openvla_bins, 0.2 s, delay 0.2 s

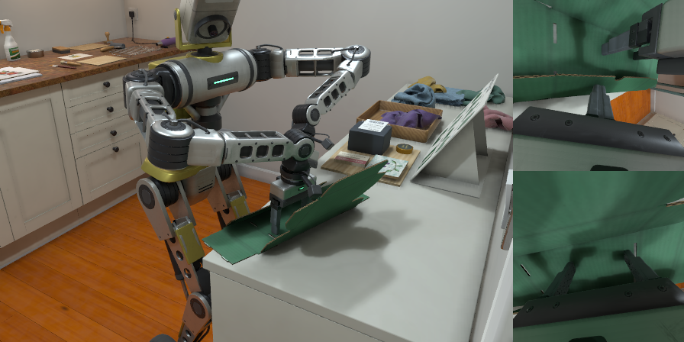R 83 126 1091, -4 88 46, -75 28 -60, 89. L 93 51 1180, -20 97 -10, -76 -23 -61, 0. Base. Camera 597, 1 -90 -43

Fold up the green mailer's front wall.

128 128 128 128 128 128 208 132 120 148 123 128 132 0 128 128 128
